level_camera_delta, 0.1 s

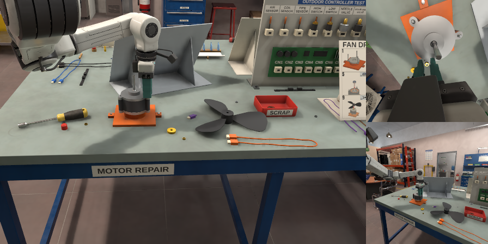R -104 489 1024, 1 100 0, -1 0 100, 19. Base. Camera 1479, 2 51 86, 100 -4 0

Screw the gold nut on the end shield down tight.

R500499500500500500481 B500500500
